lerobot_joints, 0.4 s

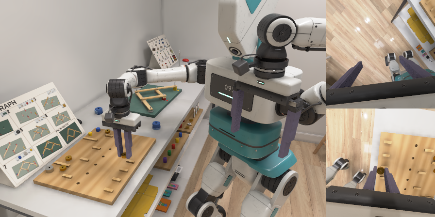R joints 89 27 -77 81 -93 102 20, 528 -143 896, -1 0 -100, 55 -84 0, 25. L joints -9 138 37 105 -38 94 -143, 352 268 1105, 0 0 -100, 0 -100 0, 128. Torso joints 271. Base. Camera 842 571 1442, -51 -74 -43, -82 57 -2
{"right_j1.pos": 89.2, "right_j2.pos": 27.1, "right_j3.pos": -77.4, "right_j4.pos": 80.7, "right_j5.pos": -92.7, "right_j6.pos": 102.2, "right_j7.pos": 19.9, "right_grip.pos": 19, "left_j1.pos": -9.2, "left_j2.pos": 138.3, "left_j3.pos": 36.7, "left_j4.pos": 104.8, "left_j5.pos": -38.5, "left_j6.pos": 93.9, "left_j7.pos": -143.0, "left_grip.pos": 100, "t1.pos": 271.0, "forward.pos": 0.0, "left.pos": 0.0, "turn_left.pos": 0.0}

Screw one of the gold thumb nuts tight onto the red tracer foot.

{"right_j1.pos": 89.1, "right_j2.pos": 26.9, "right_j3.pos": -77.5, "right_j4.pos": 80.1, "right_j5.pos": -92.9, "right_j6.pos": 102.0, "right_j7.pos": 19.5, "right_grip.pos": 0, "left_j1.pos": -9.7, "left_j2.pos": 138.5, "left_j3.pos": 36.7, "left_j4.pos": 104.4, "left_j5.pos": -38.6, "left_j6.pos": 93.7, "left_j7.pos": -143.2, "left_grip.pos": 100, "t1.pos": 271.1, "forward.pos": -48.0, "left.pos": 0.0, "turn_left.pos": 0.0}
